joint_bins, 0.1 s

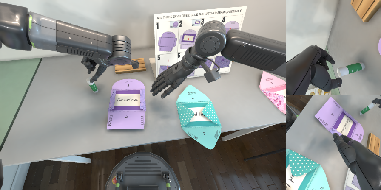R joints 98 46 -86 113 97 -78 -23, 421 -145 94, -1 -34 -94, 2 94 -34, 30, tips 56 103 75, 27 144 97, 4 153 102, -18 145 97, -40 123 85. L joints 119 20 -123 101 73 -106 83, 494 225 106, -32 63 -71, -91 -42 4, 26, tips 15 -18 124, 15 -75 126, 6 -43 74, -10 -41 65, -22 -39 58. Torso joints 187. Base. Head 0 49. Camera 148 0 495, 53 0 -85, 0 -100 0

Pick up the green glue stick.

129 128 128 128 129 127 128 78 128 128 128 128 128 128 128 128 128 128 128 128 128 128 128 141 125 125 126 138 130 123 69 128 128 128 128 128 128 128 128 128 128 128 128 128 128 128 127 128 128 128 128 128
